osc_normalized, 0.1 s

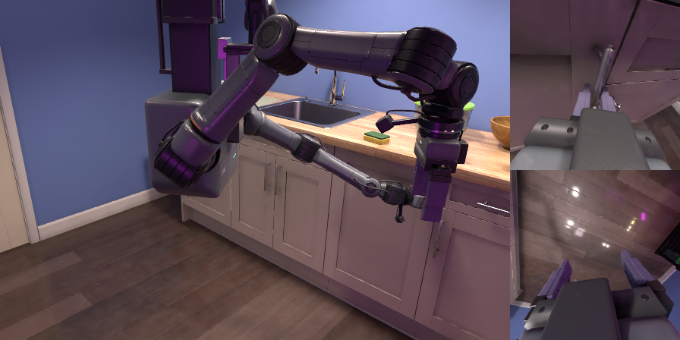R 541 -374 1122, 0 0 -100, 0 -100 0, 94. L 766 470 744, 72 60 -35, 64 -77 0, 20. Base. Camera 354 -1073 1433, -16 92 -37, 98 18 2

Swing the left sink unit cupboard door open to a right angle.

[0.000, 0.000, 0.000, 0.000, 0.000, 0.000, -1.00, 0.000, 0.000, 0.000, 0.000, 0.000, 0.000, 0.99, 0.000, 0.000, 0.000]
